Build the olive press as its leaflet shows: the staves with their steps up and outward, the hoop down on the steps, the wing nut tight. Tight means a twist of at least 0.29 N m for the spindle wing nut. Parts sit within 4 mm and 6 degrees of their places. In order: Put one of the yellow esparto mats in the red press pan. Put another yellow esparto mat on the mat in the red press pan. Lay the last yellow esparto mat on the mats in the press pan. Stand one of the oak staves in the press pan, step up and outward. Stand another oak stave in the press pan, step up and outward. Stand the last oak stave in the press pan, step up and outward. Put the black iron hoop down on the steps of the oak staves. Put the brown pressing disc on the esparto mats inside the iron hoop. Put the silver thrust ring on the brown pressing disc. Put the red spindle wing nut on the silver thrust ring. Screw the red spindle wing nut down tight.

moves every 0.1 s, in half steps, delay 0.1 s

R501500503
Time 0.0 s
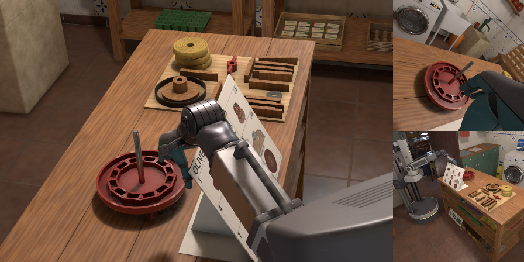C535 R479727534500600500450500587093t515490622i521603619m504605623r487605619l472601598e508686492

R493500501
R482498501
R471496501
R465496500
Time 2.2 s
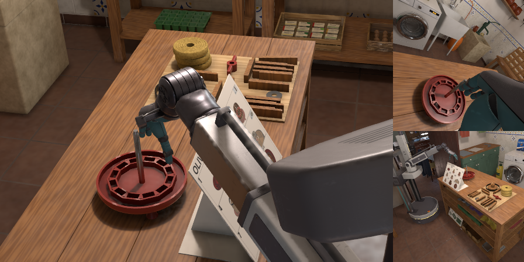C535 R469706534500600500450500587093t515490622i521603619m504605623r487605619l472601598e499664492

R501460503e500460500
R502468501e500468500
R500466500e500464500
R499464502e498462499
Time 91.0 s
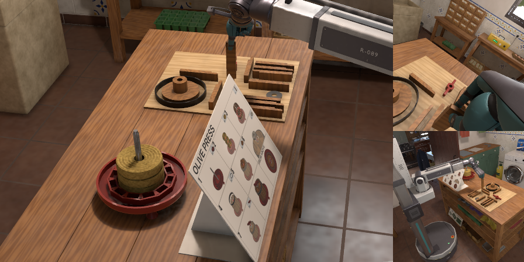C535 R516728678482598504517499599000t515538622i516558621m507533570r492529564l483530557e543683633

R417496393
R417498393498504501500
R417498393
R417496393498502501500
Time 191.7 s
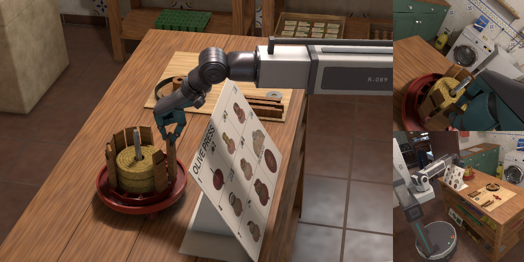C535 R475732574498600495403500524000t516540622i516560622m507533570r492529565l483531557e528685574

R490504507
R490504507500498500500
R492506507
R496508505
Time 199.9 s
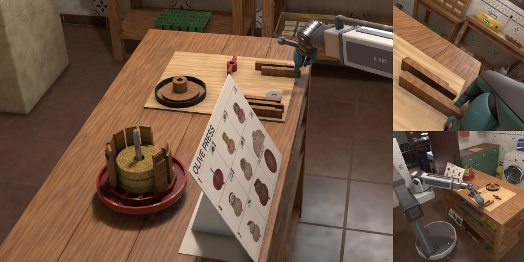C535 R577774716483599504524500597000t515534622i516561622m506536586r492532578l482532570e594721665

Rt500503500i500501500
Ri500498500
Rt500503499i499504501m500500499r500499498l501500500
Rm501499497r500499496l501499497
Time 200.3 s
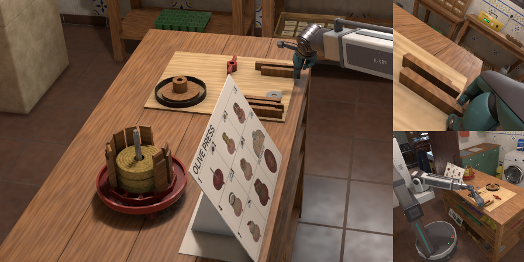C535 R576775716483599504524500597000t515537622i516560622m506536586r492532578l482532570e594721665

Rt500507499i500499500m501498496l501499496
Rt500506499m501498496r500499496
Rm500499496r500499496l501500497
Ri501497499m500499496r500499496
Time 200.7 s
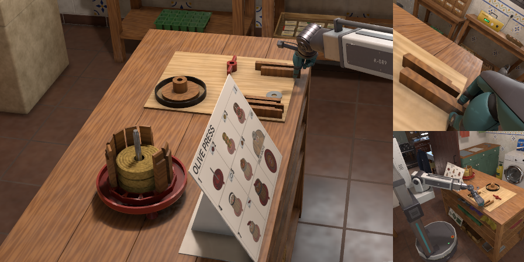C535 R576775716483599504524500597000t516540622i516562622m507535583r492530574l482531566e594721665

Rt500505498m500499496r500499496
Rm500499497l501500499
R496494500i500496500
R492484502
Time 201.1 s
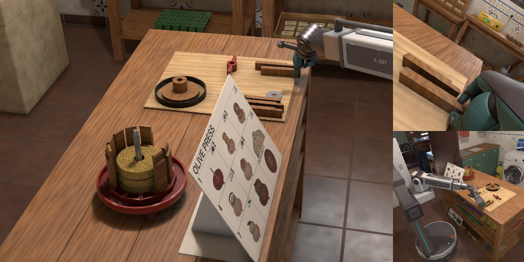C535 R576775716483599504524500597000t516541621i516563622m506534580r492530571l483531563e594721665

R486472503t500504499i500495499m500499498
R479460507500500496500r500500498
R470442507497500486500m500499498l501500500
R462426509494500476500t500505498
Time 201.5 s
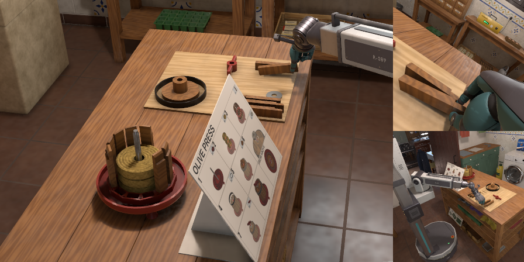C535 R572766717488599503524500597000t516540622i516562622m506534579r492530570l483531563e589713667

R458418511492500473500t500506498m500499498r500500498l501500499
R457416512493500470500t501507498i501495499m500499497r499500497
R458420511493500470500i501494499m500499496l501500498
R462430509493500474500r500500496
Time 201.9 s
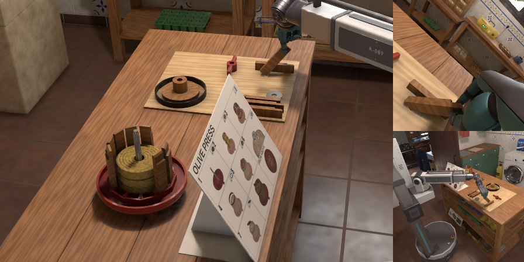C535 R565749719509600498525500597000t516541622i516562622m506533577r492529569l483531561e572698672

R472448506495500482500t500507497m501499497
R482464505i501493498m501500497r500500497l501500499
R490482503
hold
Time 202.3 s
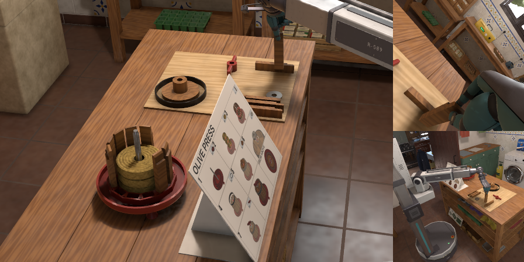C535 R561740720516599496525500597000t516541621i516562622m507533573r492529566l483531559e565692675

hold
hold
hold
hold
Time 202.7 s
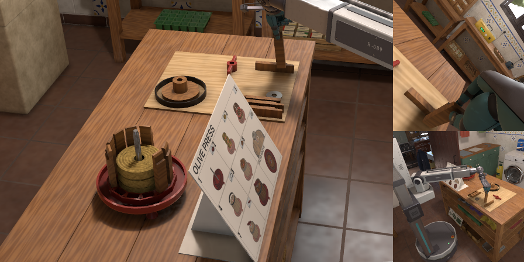C535 R561740720516599496525500597000t515541621i516562622m507533573r492529566l483531559e565692675

R500500500
hold
hold
hold
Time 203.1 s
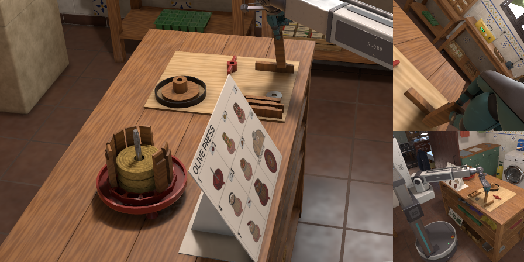C535 R561740720516599496525500597000t515541621i516562622m507533573r492529566l483531559e566692675

R497482499t501509497i501491499m500499499r499500497l501500499
R496458497499498498500t501510496m500499498
R489434488499494498500
R477418474500490500500i501490498m500500498r500500498l500500499
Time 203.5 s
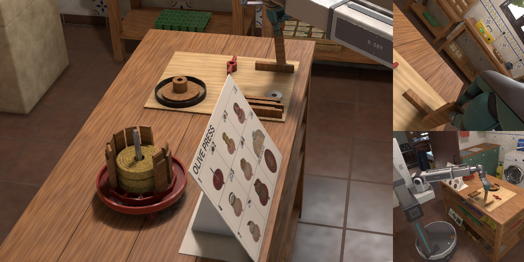C535 R560732719517598496523500597000t516541621i516561622m507533572r492529565l483531558e565685674

R458418448500482500500i501491498
R437430423500472500500
R424450407500462500500
R419468398500456500500
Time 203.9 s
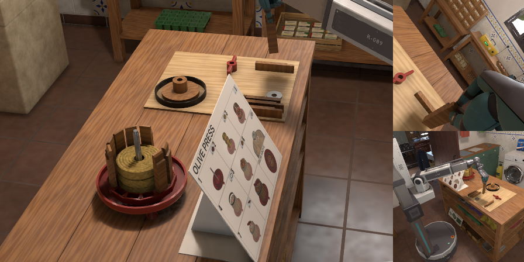C535 R549717704517598500504500600000t516541621i516561622m507533571r492529564l482530557e560673660

R418480395498452501500
R415484394498450501500
R416482396499450503500
R416480396499450503500
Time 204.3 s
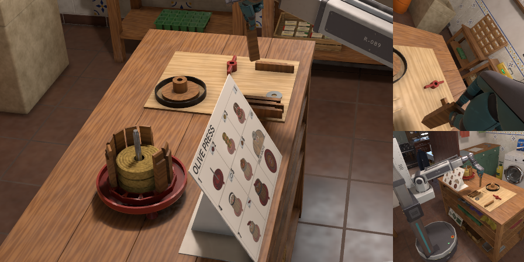C535 R531713682516598506469499595000t516541621i516561622m507533571r492529564l482530557e555669640

R416482396496450502500
R416482396496450502500
R416482396498450501500
R416482396498450501500
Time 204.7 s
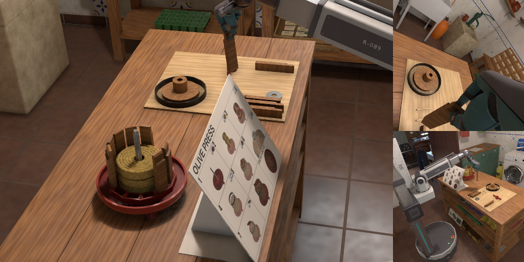C535 R514709660513599511437500578000t516541621i516561622m507533571r492529564l482530557e549666625

R417482397496450502500
R417482397496450502500
R417482397497450504500
R416482396497450504500
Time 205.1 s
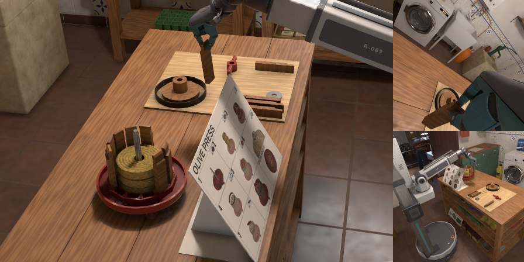C535 R497705638508599514413500550000t516541621i516561622m507533571r492529564l482530557e541662612

R417482397496450502500
R417482397496450502500
R417482397496450502500
R417482397496448502500
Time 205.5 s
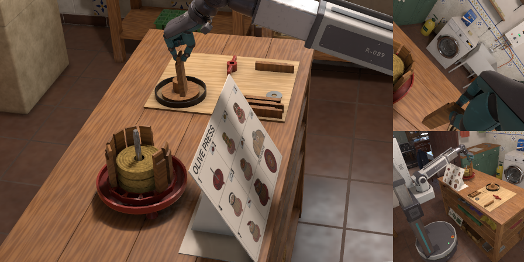C535 R480700615502599515401500516000t516541621i516561622m507533571r492529564l482530557e530658602

R417482397496448502500
R415482398498450501500
R415482398497450499500
R415482398496450500500
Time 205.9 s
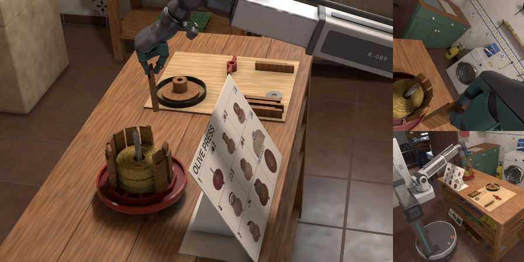C535 R462696593497599515402501479000t516541621i516561622m507533571r492529564l482530557e513654593

R417484397496450502500
R418490399496450502500
R421516404496452500500
R429550416496456500500
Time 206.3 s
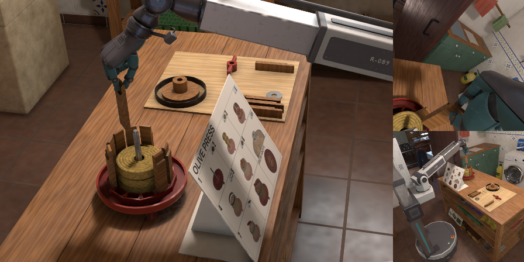C535 R445695571493599512416501446000t516541621i516561622m507533571r492529564l482530557e494652583

R452590444498464501500
R475616470498472501500
R491620491496482502500
R496608502498490501500
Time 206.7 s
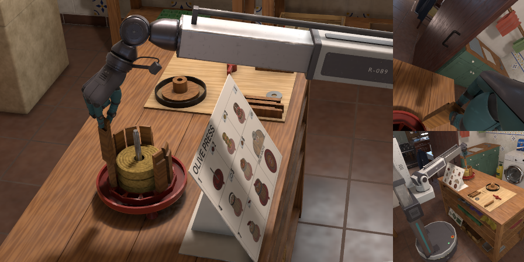C535 R438716563491599509429500429000t516541621i516561622m507533571r492529564l482530557e485671580

R500584504
R502562504
R502544504t502511496i501492498m500500499l501501500
R499532503
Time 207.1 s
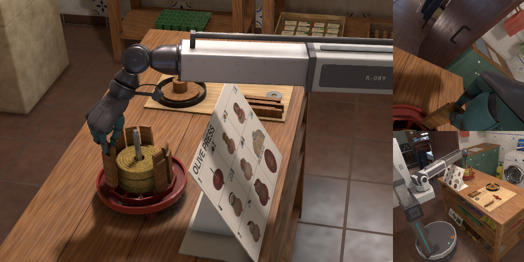C535 R438731563490599509431500428000t516541622i516561622m507533570r492529564l482531557e485684581

R499516503
hold
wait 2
R501500502
hold
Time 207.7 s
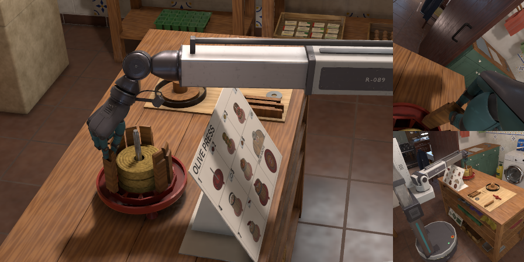C535 R438733563490599509430500428000t516541622i516561622m507533570r492529564l483531556e485686581

R502500504
R502498504
hold
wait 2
R502500504498500501500
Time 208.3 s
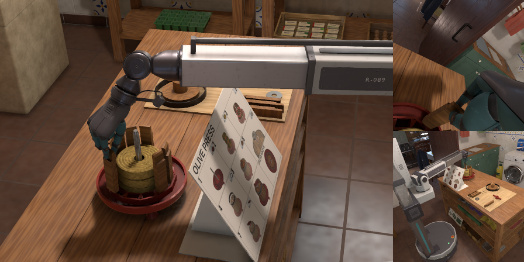C535 R438733563490599509430500428000t516541622i516561622m507533570r492529564l483531556e485686581

R507500505
R510502506498500501500
R510502506498498501500
R511502508
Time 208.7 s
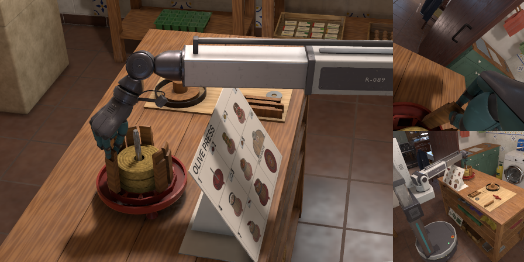C535 R440734564489599508431498428000t516541622i516561622m507533570r492529564l483531556e487686582

R511502508498500501500
R510502506498500501500
R510502506
R508504507498500501500
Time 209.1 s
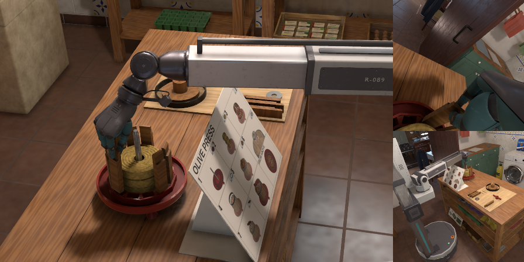C535 R442735565489599507431497428000t516541622i516561622m507533570r492529564l483531556e489687583

R506508506
R502510504
R502510504
R500510504
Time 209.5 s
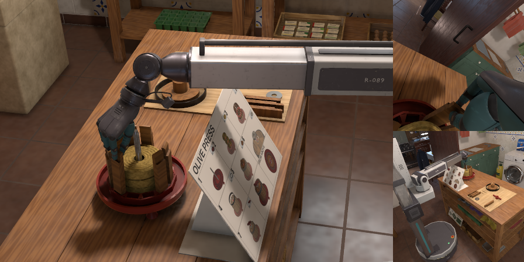C535 R443737565488599506431497428000t516541622i516561622m507533570r492529564l483531556e490689584

R498510505499500498500
R496510505496500497500
R496510505495500496500
R495510507495500496500
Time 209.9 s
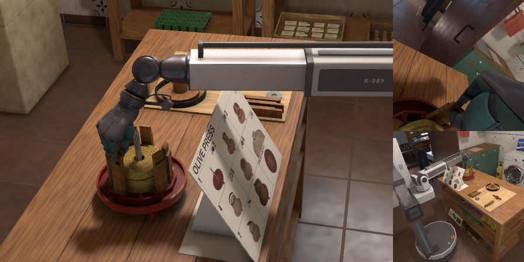C535 R442739565490599505431497428000t516541622i516561622m507533570r492529564l483531556e489691585

R495508507496500497500
R495508507496500497500
R497508506495500496500
R498506505
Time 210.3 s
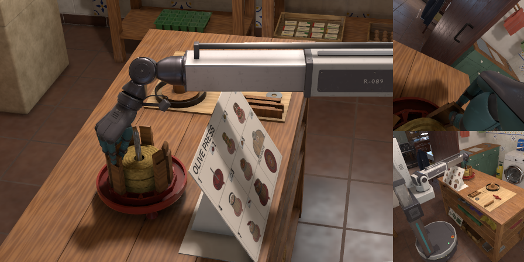C535 R442741566493600502431496428000t516541622i516561622m507533570r492529564l483531556e487693587

R499502503
hold
hold
Rt501506498i501496499
Rt500499500i500499500
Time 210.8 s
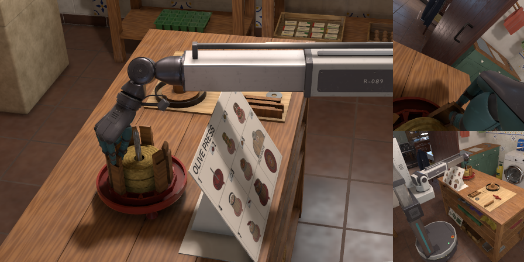C535 R441741567493600501431496428000t516541622i516562622m507533570r492529564l483531556e486693587

Ri500499500
Ri499500500
Rt500499500i500501500
Rt500499500
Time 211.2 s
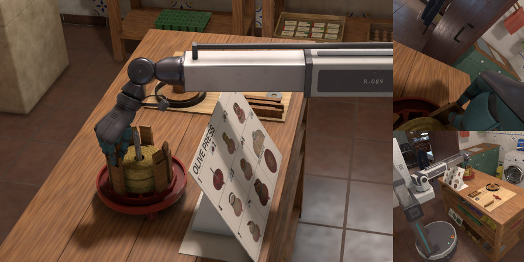C535 R441741567493600501431496428000t516539622i516563622m507533570r492529564l483531556e486693587

Rt500495500i499505501
Rt500496500i499504501
Rt500495500i500502500m500500504r500500503l500500502
Rt500496500i500499500m499501507r500499506l500500508
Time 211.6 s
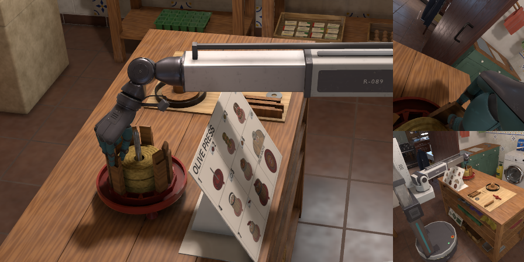C535 R441741567493600501431496428000t515535622i515567623m507533571r492529564l482531557e486693587

Ri500498500m499502511r499501509l500500510
Rt500498500i500498500m499501506l500500505
Rm500501503r499501505l500500505
Rm500501503r500501503l500500504
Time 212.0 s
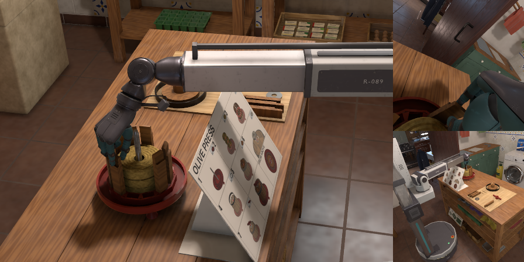C535 R441741567493600501431496428002t515532622i515564623m506534580r491530574l482531565e486693587

Rm500502507r500501503
R499492503r500501503l501501502
R499476503t500499500l501501502
R499452503
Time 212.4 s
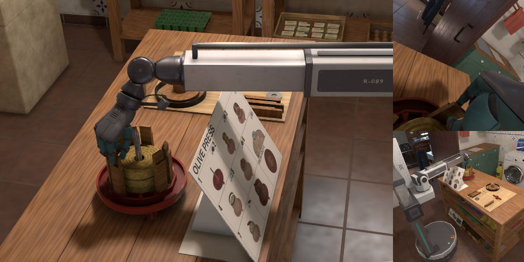C535 R441739567493600501431496428003t515532622i515564623m506536586r491531578l482531569e486691587

R501430502l500501502
R508418514499504498500
R517410536499510498500
R531432565499520498500
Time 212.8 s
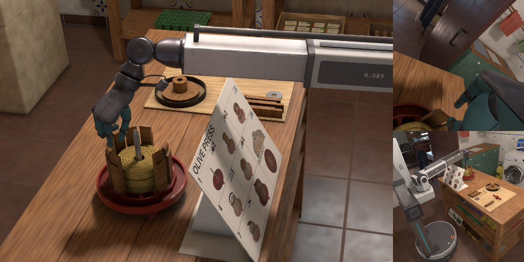C535 R443723570494600501428497430004t515531622i515564622m506536587r491531579l482532570e488677589

R547474595499532498500
R556510611496540497500
R560526615496548497500
R560532615498552496500
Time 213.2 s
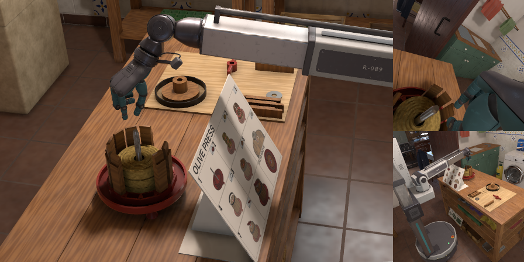C535 R454722591496600501412496453004t515531622i515564622m506536587r491531579l482532570e504676603

R559534613498552496500
R558534614496552497500
R558534614496554497500
R559534613496554497500
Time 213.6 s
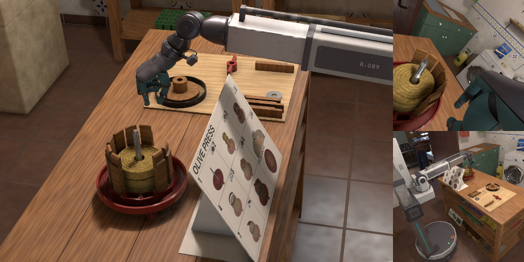C535 R467729615497600499401497490004t515531622i515564622m506536587r491531579l482532570e519682615

R562534610497552499500
R569532606497552499500
R574532603497554499500
R581532599497554499500
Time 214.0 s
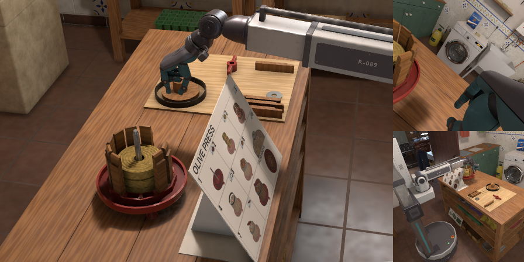C535 R481735637497600496404498529004t515531622i515564622m506536587r491531579l482532570e534688625

R586530595497552499500
R591530592497552499500
R593532588498554501500
R595532587498554501500
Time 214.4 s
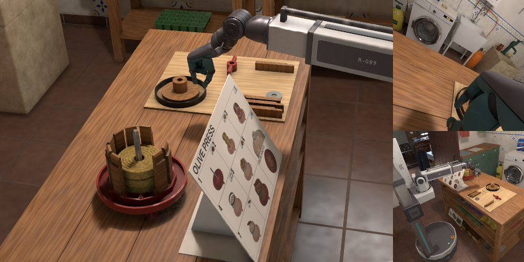C535 R500742657494600494422499563004t515531622i515564622m506536587r491531579l482532570e549694632

R593530586498552501500
R593530586498552501500
R593530586498554501500
R594530585498554501500
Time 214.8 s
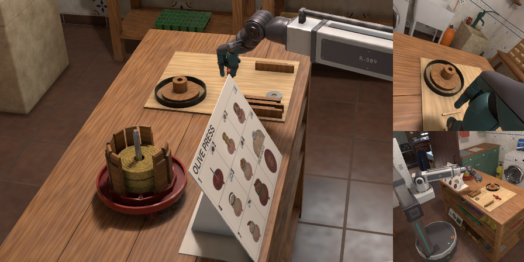C535 R520748675489599495452499588004t515531622i515564622m506536587r491531579l482532570e562699640

R594532585498554501500
R593530588499554503500
R593530586501554502500
R593530586501552502500
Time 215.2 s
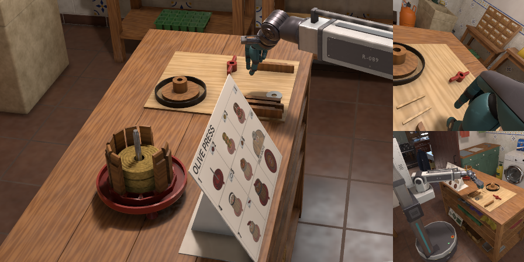C535 R540754693485599498489500599004t515531622i515564622m506536587r491531579l482532570e572704649

R593530586501550502500
R593532586501544502500
R592532585500536500500
R583528578502524499500
